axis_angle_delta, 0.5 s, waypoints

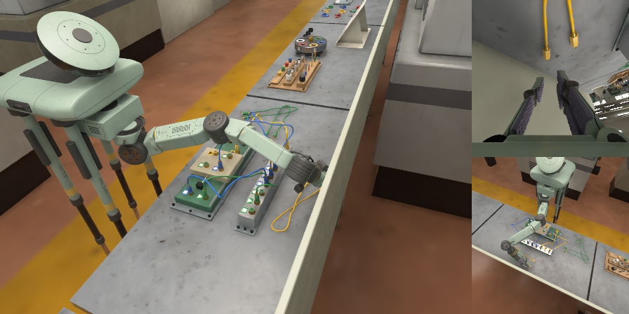R 942 159 85, 17 71 -68, -84 47 28, 24. Base. Camera 1084 -712 893, -39 67 -63, 90 43 -9

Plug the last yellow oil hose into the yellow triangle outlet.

position: 0.1 0.1 -1.9; rotation: 0.64 0.65 -0.41 2.7
base: 0.0 0.0 0.0
